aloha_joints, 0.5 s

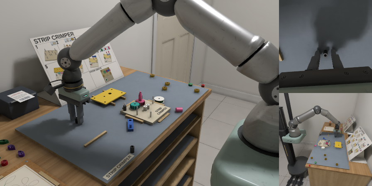R joints -5 54 20 78 -20 52 -60, 636 182 27, -1 0 -100, 100 0 -1, 29. Torso joints 496. Base. Camera 23 670 486, 51 -74 -43, -82 -57 1
[-0.089, 0.936, 0.345, 1.356, -0.352, 0.916, -1.053, 0.26, 0.496, 0.000, 0.000, 0.000]

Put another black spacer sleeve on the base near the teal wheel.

[-0.086, 0.932, 0.346, 1.365, -0.352, 0.902, -1.053, 0.00, 0.496, 0.000, 0.000, 0.000]
